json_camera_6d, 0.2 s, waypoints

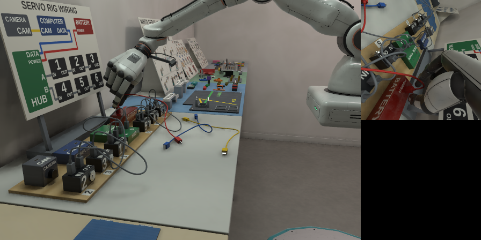R -229 -68 1133, -49 82 31, -22 23 -95, 4, tips 30 45 177, 30 88 178, 8 53 98, -14 52 85, -30 52 79. Base. Camera 344, 1 -96 -28
{"arm": {"position": [-0.229, -0.068, 1.133], "rotation": [0.847, 0.528, -0.063, -0.217, 0.235, -0.948], "gripper": 0.004, "thumb": [0.030, 0.045, 0.177], "index": [0.030, 0.088, 0.178], "middle": [0.008, 0.053, 0.098], "ring": [-0.014, 0.052, 0.085], "little": [-0.030, 0.052, 0.079]}, "base": [0.000, 0.000, 0.000]}

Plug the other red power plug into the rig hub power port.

{"arm": {"position": [-0.211, -0.132, 1.107], "rotation": [0.845, 0.531, -0.067, -0.216, 0.225, -0.950], "gripper": 0.003, "thumb": [0.031, 0.046, 0.177], "index": [0.030, 0.088, 0.178], "middle": [0.008, 0.052, 0.099], "ring": [-0.014, 0.051, 0.086], "little": [-0.028, 0.051, 0.080]}, "base": [0.000, 0.000, 0.000]}
